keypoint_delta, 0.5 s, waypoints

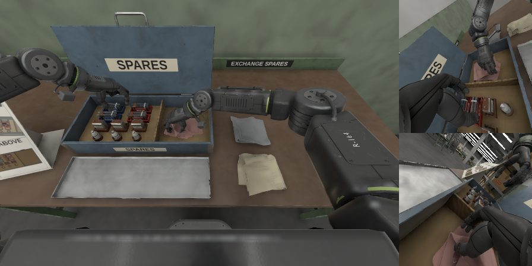R -98 505 365, -14 99 0, -99 -14 0, 30, tips 13 18 105, 20 61 106, 5 61 105, -8 34 55, -18 33 50. L -279 368 375, 0 100 0, -77 0 -64, 40, tips 13 -13 104, 20 -66 105, 5 -66 105, -8 -34 55, -18 -33 50. Base. Head 0 55. Camera 547, 0 82 57, 100 0 0

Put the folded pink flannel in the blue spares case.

R492511500520499500511504500t500500500i500500500m500500500r500500500l500499499 L500500500497500497503500503t500501500i500500500m500500500r500500499l500500500 B500500500
